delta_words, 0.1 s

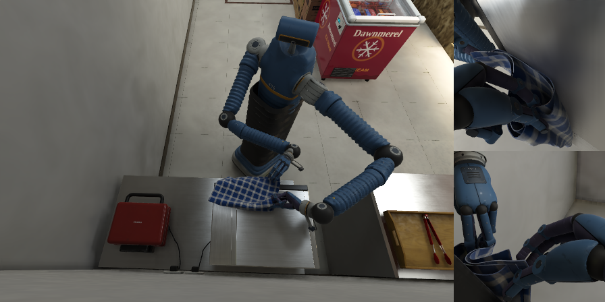R 237 1042 399, -63 26 -73, -14 -96 -23, 34, tips 15 17 144, 23 66 142, 6 66 142, -11 66 138. L 202 1024 257, -93 34 -11, -4 -42 -90, 0, tips 15 -38 144, 23 -51 142, 1 -43 141, -10 -35 58. Camera 2267, 0 88 48, 100 0 0

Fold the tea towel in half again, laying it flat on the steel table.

R left 2 up 3 near 9 tipaway 8 ccw 1 tipright 3 open 1t500500500i499500500m500500500r500500500 L right 0t502470493i497514494m504512492r500500500
